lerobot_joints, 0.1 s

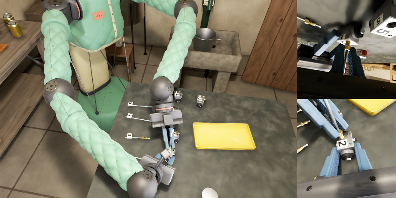R joints 79 36 -68 38 129 -103 83, 989 -408 26, -21 81 -54, 97 25 0, 32. L joints 96 -5 -101 62 66 -43 47, 974 -378 59, 61 -44 -66, 59 81 1, 10. Torso joints 507. Camera 1232 -762 786, -47 50 -73, 72 69 0
{"right_j1.pos": 79.2, "right_j2.pos": 36.1, "right_j3.pos": -68.1, "right_j4.pos": 37.7, "right_j5.pos": 128.7, "right_j6.pos": -103.3, "right_j7.pos": 83.2, "right_grip.pos": 29, "left_j1.pos": 96.3, "left_j2.pos": -5.2, "left_j3.pos": -101.4, "left_j4.pos": 62.5, "left_j5.pos": 66.3, "left_j6.pos": -42.9, "left_j7.pos": 47.3, "left_grip.pos": 9, "t1.pos": 507.2}

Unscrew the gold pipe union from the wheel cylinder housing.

{"right_j1.pos": 79.1, "right_j2.pos": 36.3, "right_j3.pos": -68.1, "right_j4.pos": 38.2, "right_j5.pos": 128.6, "right_j6.pos": -102.9, "right_j7.pos": 83.5, "right_grip.pos": 1, "left_j1.pos": 95.8, "left_j2.pos": -9.4, "left_j3.pos": -100.8, "left_j4.pos": 60.0, "left_j5.pos": 55.9, "left_j6.pos": -56.5, "left_j7.pos": 67.9, "left_grip.pos": 0, "t1.pos": 507.4}
